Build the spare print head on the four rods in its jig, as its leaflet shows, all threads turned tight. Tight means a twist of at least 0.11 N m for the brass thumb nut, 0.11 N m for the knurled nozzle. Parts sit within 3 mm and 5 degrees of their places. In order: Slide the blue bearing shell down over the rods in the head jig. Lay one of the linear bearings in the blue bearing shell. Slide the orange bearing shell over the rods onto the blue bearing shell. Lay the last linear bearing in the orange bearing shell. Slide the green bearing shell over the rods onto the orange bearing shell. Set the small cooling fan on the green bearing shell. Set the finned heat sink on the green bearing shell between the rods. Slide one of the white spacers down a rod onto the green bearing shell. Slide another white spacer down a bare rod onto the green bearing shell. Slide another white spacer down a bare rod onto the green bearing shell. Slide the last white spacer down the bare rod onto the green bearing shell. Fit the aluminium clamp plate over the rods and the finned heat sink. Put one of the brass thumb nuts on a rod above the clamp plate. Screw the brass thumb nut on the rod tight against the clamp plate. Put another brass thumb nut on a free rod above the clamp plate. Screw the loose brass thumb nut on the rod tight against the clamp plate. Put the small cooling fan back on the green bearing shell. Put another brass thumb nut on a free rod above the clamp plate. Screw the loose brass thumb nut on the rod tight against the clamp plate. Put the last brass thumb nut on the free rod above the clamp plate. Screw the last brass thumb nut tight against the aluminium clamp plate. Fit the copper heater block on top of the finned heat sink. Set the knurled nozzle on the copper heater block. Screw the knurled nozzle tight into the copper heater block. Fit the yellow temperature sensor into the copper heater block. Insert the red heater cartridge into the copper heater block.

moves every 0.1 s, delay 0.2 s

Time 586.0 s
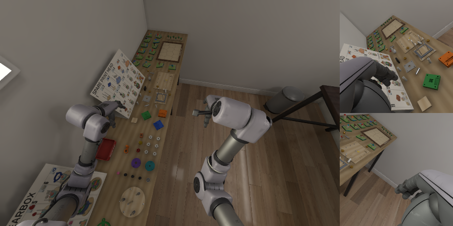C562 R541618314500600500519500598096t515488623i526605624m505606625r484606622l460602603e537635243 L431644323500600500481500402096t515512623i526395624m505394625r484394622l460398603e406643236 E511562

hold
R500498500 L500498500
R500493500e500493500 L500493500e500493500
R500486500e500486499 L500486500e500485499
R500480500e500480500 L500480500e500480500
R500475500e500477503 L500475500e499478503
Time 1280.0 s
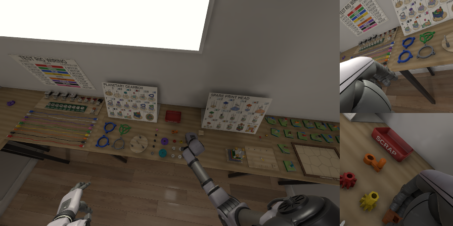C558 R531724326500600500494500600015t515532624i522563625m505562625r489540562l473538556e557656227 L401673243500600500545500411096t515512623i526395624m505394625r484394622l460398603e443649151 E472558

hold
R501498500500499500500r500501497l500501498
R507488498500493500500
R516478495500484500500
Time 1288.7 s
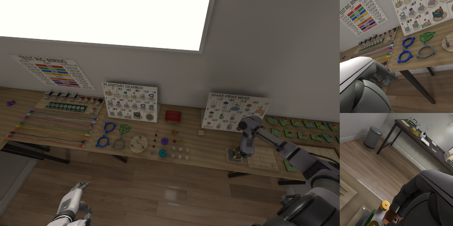C558 R613699299499600498492498400015t515532624i522563625m505562625r488543556l472540550e628616256 L401673243500600500545500411096t515512623i526395624m505394625r484394622l460398603e443649151 E472558

R501498500t499500500
R500497500t499500500i500501500m500501500
R500495500t500499500i500501500m500501500
R500492500t500498500i500503500m500503500
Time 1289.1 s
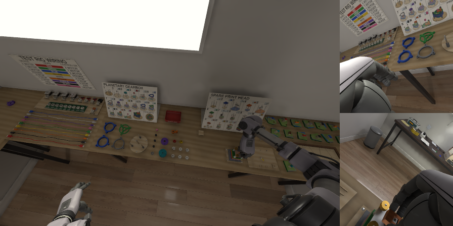C558 R613698299499600498492498400018t514530624i522564625m505563626r488543556l472540550e628615256 L401673243500600500545500411096t515512623i526395624m505394625r484394622l460398603e443649151 E472558

R501488500t501494500i500505501m500506500r500499502l500499502
R501487500t501495500r500499505l501498505
R500488500i500502500r500499505l501498506
R499493500r500499506l500499505
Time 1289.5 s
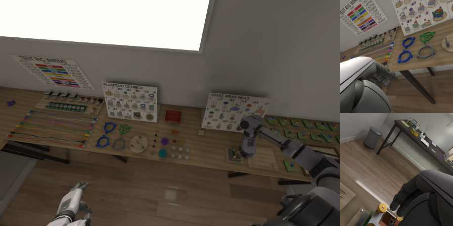C558 R613695299499600498492498400024t514528625i522567625m505567626r488542556l472540551e631610257 L401673243500600500545500411096t515512623i526395624m505394625r484394622l460398603e443649151 E472558

Rr500499505l500500504
Rr500499504
hold
R500501502500502500500t500502500i500499500m500498500
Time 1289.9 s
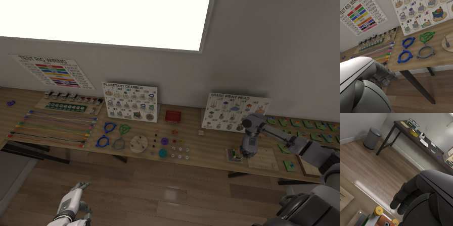C558 R613692299499600498492498400030t515525624i522569625m505569626r489541564l473538558e633605259 L401673243500600500545500411096t515512623i526395624m505394625r484394622l460398603e443649151 E472558

R500501509500510500500t500504499m500498499
R499501517500520500500t501511498i500495499m500495498r500500499l500500499
R498502524500528499500t500501500i500499500m500499500r500500501l500500501
R498504528500532499500t500497501r500500501
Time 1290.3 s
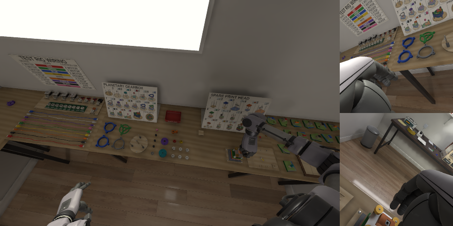C558 R613692301499600498486498401027t515526624i522569625m505568625r489540566l473538559e632606260 L401673243500600500545500411096t515512623i526395624m505394625r484394622l460398603e443649151 E472558

R497504530500534500500
R497504530501534500500
R498504530501535499500
R498505530501535499500
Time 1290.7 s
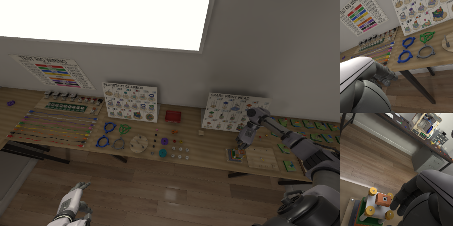C558 R612693312498600498444497417025t515527624i522567625m505567625r489540566l473538560e628611264 L401673243500600500545500411096t515512623i526395624m505394625r484394622l460398603e443649151 E472558

R498505530501535500500
R498505530501534500500
R498506530500534499500
R497507529500534499500
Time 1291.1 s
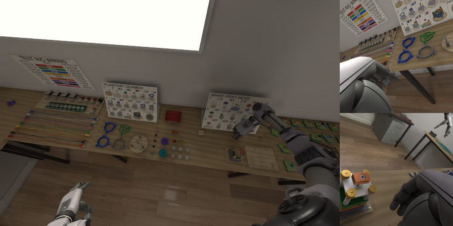C558 R611695325498600499410498457025t515527625i522567625m505567625r489540566l473538560e624613268 L401673243500600500545500411096t515512623i526395624m505394625r484394622l460398603e443649151 E472558

R498508527501531499500
R499509523501527499500
R499510518501520499500
R499510512501513500500
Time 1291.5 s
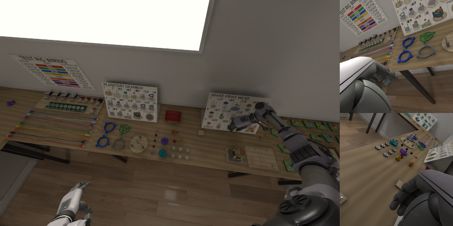C558 R611698338499600499400499505025t515527625i522567625m505567625r489540566l473538560e622615269 L401673243500600500545500411096t515512623i526395624m505394625r484394622l460398603e443649151 E472558

R499507506501507500500
hold
hold
hold
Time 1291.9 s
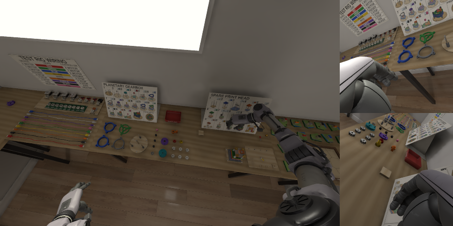C558 R610702343498600500404499527025t515527625i522567625m505567625r489540566l473538560e620618270 L401673243500600500545500411096t515512623i526395624m505394625r484394622l460398603e443649151 E472558

B500500499
B503499492
B509496480
B515494465
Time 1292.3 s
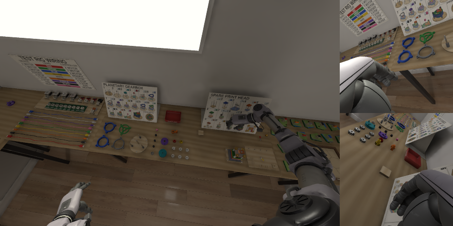C558 R611702343499600500404499527025t515527625i522567625m505567625r489540566l473538560e620617269 L401673244500600500545500411096t515512623i526395624m505394625r484394622l460398603e443649151 E472558

B520491451
B525489440
B528488432
B530487429
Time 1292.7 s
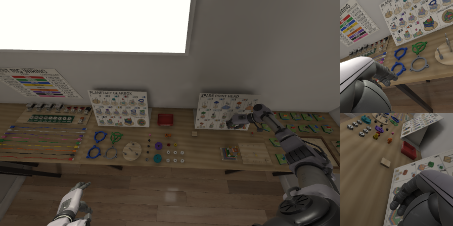C558 R618702342499600500404499528025t515527625i522567625m505567625r489540566l473538560e626618269 L408674243500600500545500411096t515512623i526395624m505394625r484394622l460398603e451650147 E472558

B531486425
B529487429
B527488434
B524489441
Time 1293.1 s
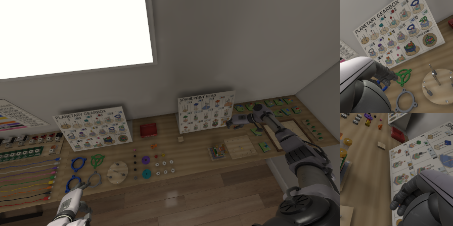C558 R617701342499600500404499529025t515527625i522567625m505567625r489540566l473538560e623617269 L405672246500600500544500410096t515512623i526395624m505394625r484394622l460398603e448648149 E472558

B520491452
B515494465
B509497478
hold
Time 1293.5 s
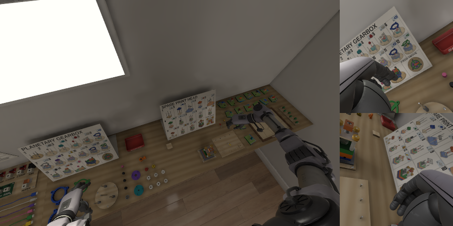C558 R614700347499600500404499527025t515527625i522567625m505567625r489540566l473538560e623615274 L405671246500600500546500411096t515512623i526395624m505394625r484394622l460398603e448647152 E472558

hold
hold
hold
hold
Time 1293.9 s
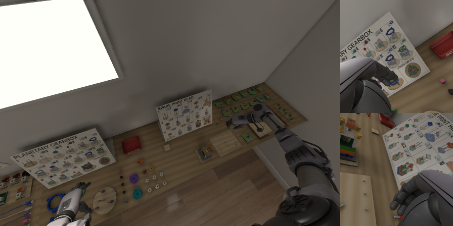C558 R613701343499600500403499525025t515527625i522567625m505567625r489540566l473538560e624616269 L405672239500600500547500412096t515512623i526395624m505394625r484394622l460398603e449648147 E472558

R499503508500510500500
R499507517500520500500
R498509524500527500500
R497510527500531499500
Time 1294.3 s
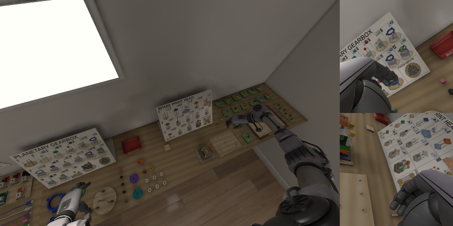C558 R613702345499600500406499535025t515527625i522567625m505567625r489540566l473538560e624617269 L405672239500600500547500412096t515512623i526395624m505394625r484394622l460398603e449648147 E472558

R497511528500532499500
R497512529501533499500
R498511530501534499500
R498511530501534499500
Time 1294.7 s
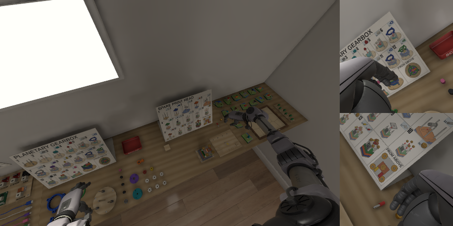C558 R612706356499600499430500572025t515527625i522567625m505567625r489540566l473538560e620622269 L405672239500600500547500412096t515512623i526395624m505394625r484394622l460398603e449648147 E472558

R498510526501530499500
R498508522501526499500
R498506517501520499500
R498504512501513499500
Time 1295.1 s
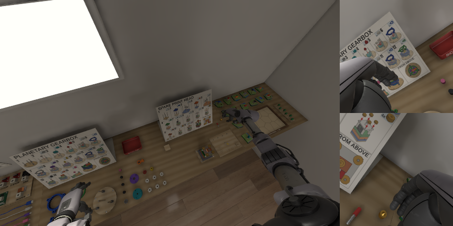C558 R611710367499600499470500595025t515527625i522567625m505567625r489540566l473538560e609629271 L405672239500600500547500412096t515512623i526395624m505394625r484394622l460398603e449648147 E472558

R499503507500507499500
hold
hold
hold
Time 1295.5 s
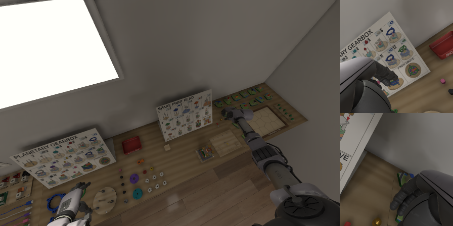C558 R611712372500600500487500599025t515527625i522567625m505567625r489540566l473538560e602632274 L405672239500600500547500412096t515512623i526395624m505394625r484394622l460398603e449648147 E472558

R496520499
R491537499
R490530499
R496510500
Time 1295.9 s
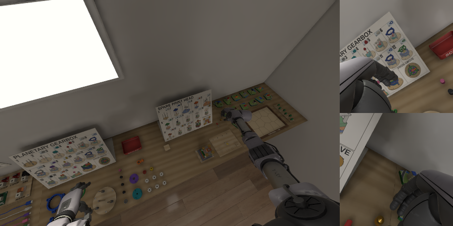C558 R610718372500600500487500599025t515527625i522567625m505567625r489540566l473538560e599633276 L405672239500600500547500412096t515512623i526395624m505394625r484394622l460398603e449648147 E472558

hold
hold
hold
hold
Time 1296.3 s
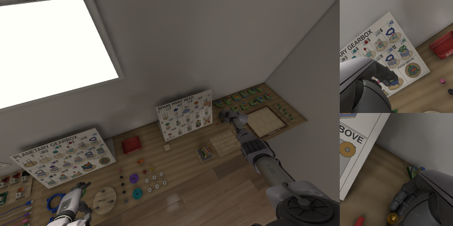C558 R608723371500600500487500599025t515527625i522567625m505567625r489540566l473538560e591632282 L405672239500600500547500412096t515512623i526395624m505394625r484394622l460398603e449648147 E472558

Rt500504500i500497500m500496500
Rt500506500i500496500m500495500
Ri500495500m500495500
Rt500505500i500495500m500495500
Rt500505500i500495500m500495500
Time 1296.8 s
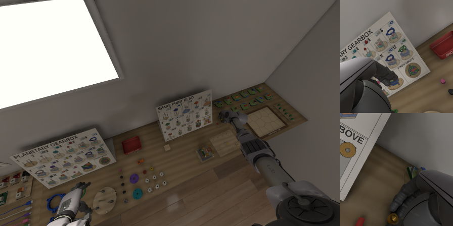C558 R608723371500600500487500599018t515531625i522564625m505563625r489540566l473538560e591632282 L405672239500600500547500412096t515512623i526395624m505394625r484394622l460398603e449648147 E472558

Rt500505500i500495500m500495500
Rt500501500i500499500m500499500
Rt500506498i500498499m500498499r500500499l500500499
Rt501511496i500496498m500496497r500500497l500500497
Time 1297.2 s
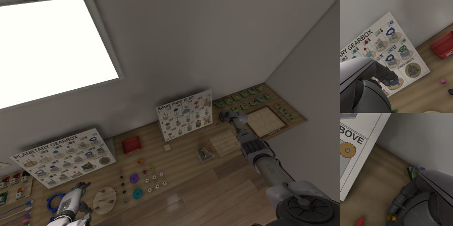C558 R608723371500600500487500599010t515534625i522560626m505558626r489540566l473538560e591632282 L405672239500600500547500412096t515512623i526395624m505394625r484394622l460398603e449648147 E472558

Rt501513495i500494498m500494497
Rr500500497l500500498
Ri499493498r500500497l500500498
Rt501511497r500500497l500500498
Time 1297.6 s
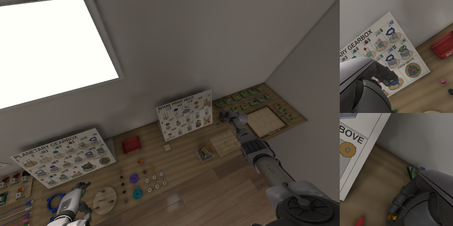C558 R608723371500600500487500599008t515536624i522560625m505558625r489540563l473538557e591632282 L405672239500600500547500412096t515512623i526395624m505394625r484394622l460398603e449648147 E472558

Rm500494497r500500497l500500498
hold
R499494497500497500500r500501497l500501498
R494483491500492500500
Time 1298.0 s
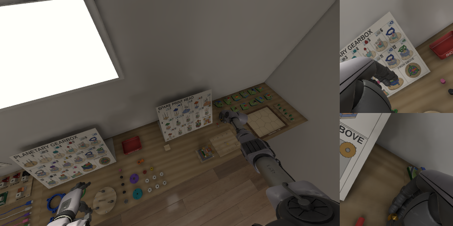C558 R608723371500600500487500599008t515536624i522560625m505558625r489540560l473538555e591632282 L405672239500600500547500412096t515512623i526395624m505394625r484394622l460398603e449648147 E472558

R490477483500486500500
R481474472500477501500r500501499l500501498
R474473463500469501500
R471475458500465501500
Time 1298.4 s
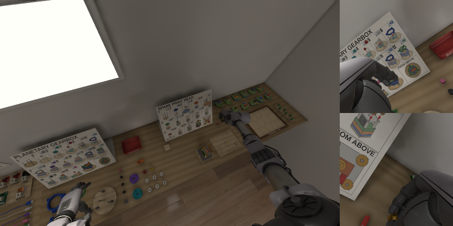C558 R605715367501600500472500596008t515536624i522560625m505558625r488541557l473539553e601634272 L405672239500600500547500412096t515512623i526395624m505394625r484394622l460398603e449648147 E472558

R470477458499464501500m500495498r500501499l500501499
R470477459499463501500
R470478458499463501500
R471480459499464502500
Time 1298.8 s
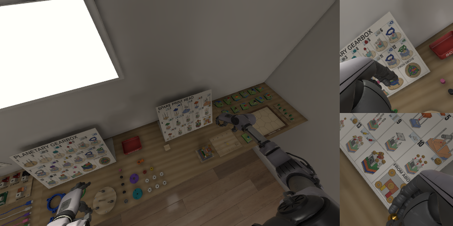C558 R592705349501600501428501570008t515536624i522560625m505558625r488543556l472540551e619628259 L405672239500600500547500412096t515512623i526395624m505394625r484394622l460398603e449648147 E472558

R471480459499464502500
R471480459499464501500
R471481458499464501500
R471483460499465501500
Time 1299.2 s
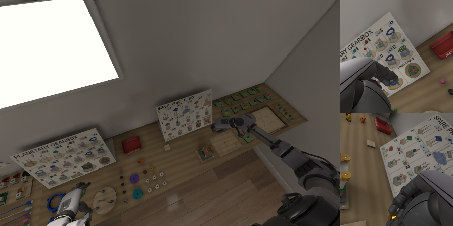C558 R582697334501600501405500530008t515536624i522560625m505558625r488543556l472541551e629618257 L405672239500600500547500412096t515512623i526395624m505394625r484394622l460398603e449648147 E472558

R472484460499465500500
R474487464499467500500
R479491470499473501500
R485498479499481501500
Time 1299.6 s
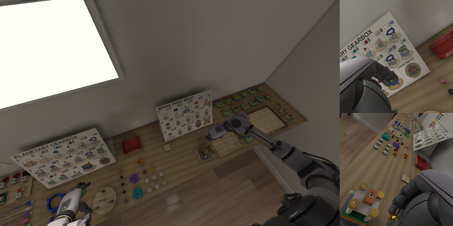C558 R568689314501600501404501472008t515536624i522560625m505558625r488543556l472541551e630617257 L405672239500600500547500412096t515512623i526395624m505394625r484394622l460398603e449648147 E472558

R490503487499488500500
R494503494499494500500
R498501499
hold
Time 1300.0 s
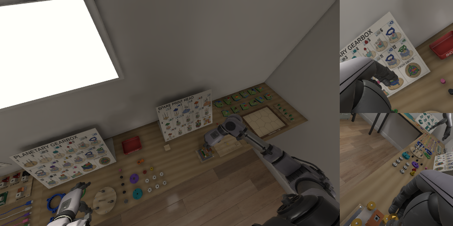C558 R562688306500600500414500449008t515536624i522560625m505558625r488543556l472541551e624625254 L405672239500600500547500412096t515512623i526395624m505394625r484394622l460398603e449648147 E472558

hold
R500500499
R502503497
R504506495
R506508493
